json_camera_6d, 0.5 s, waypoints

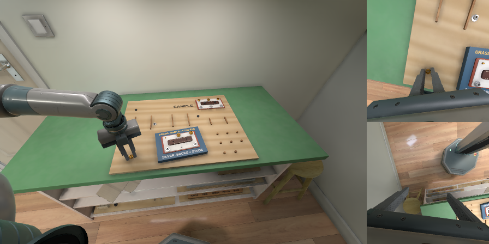R 544 91 228, 0 72 70, -98 -15 15, 128. L -219 139 601, 0 71 70, 88 -33 34, 20. Base. Head 12 44. Camera 544, 0 -71 -70
{"right": {"position": [0.544, 0.091, 0.228], "rotation": [-0.216, 0.682, -0.699, -0.976, -0.151, 0.154], "gripper": 0.128}, "left": {"position": [-0.219, 0.139, 0.601], "rotation": [-0.470, -0.617, 0.631, 0.883, -0.329, 0.335], "gripper": 0.020}, "base": [0.000, 0.000, 0.000], "head": [0.217, 0.773]}

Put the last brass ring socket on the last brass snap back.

{"right": {"position": [0.544, 0.091, 0.228], "rotation": [-0.216, 0.683, -0.698, -0.976, -0.151, 0.154], "gripper": 0.128}, "left": {"position": [-0.217, 0.126, 0.591], "rotation": [-0.470, -0.618, 0.631, 0.883, -0.329, 0.335], "gripper": 0.000}, "base": [0.000, 0.000, 0.000], "head": [0.217, 0.773]}
